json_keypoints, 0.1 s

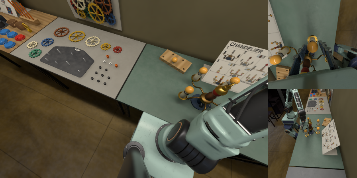R 332 -325 185, 0 1 -100, -98 -21 0, 56. Base. Camera -24 161 683, 40 18 -90, 42 -91 0
{"arm": {"points": [332.1, -326.5, 304.5, 369.4, -317.4, 184.7, 295.5, -333.5, 184.4]}, "base": [0.0, 0.0, 0.000]}

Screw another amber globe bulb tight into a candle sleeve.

{"arm": {"points": [332.3, -325.5, 304.6, 361.4, -300.6, 184.8, 303.3, -349.2, 184.5]}, "base": [-0.1, -0.1, 0.000]}
